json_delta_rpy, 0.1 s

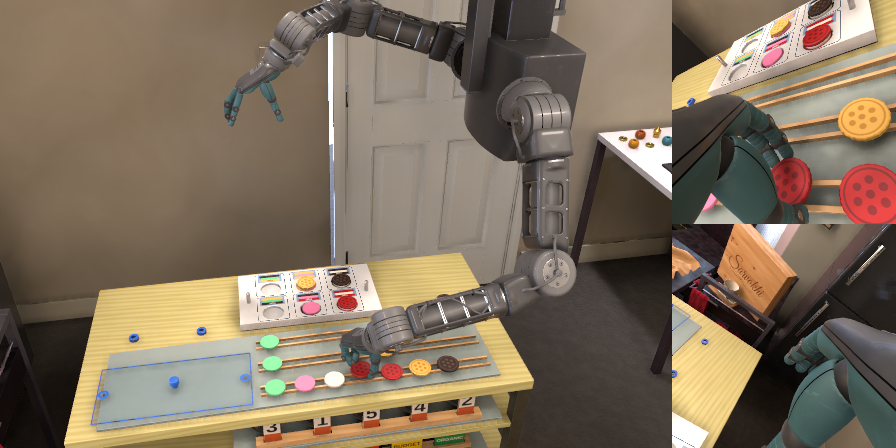R 636 -9 488, 0 0 -100, 100 0 0, 96, tips 15 -12 123, 21 106 124, 4 106 125, -13 107 122. L 452 402 41, 0 1 -100, -50 87 1, 45, tips 15 -16 124, 24 -76 125, 6 -77 125, -10 -40 63. Base. Camera 674 1425 1095, -13 -83 -54, -99 16 -1

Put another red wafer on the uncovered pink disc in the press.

{"left": {"position": {"x": 6.8, "y": -18.8, "z": 3.2}, "grip": 0.31}}
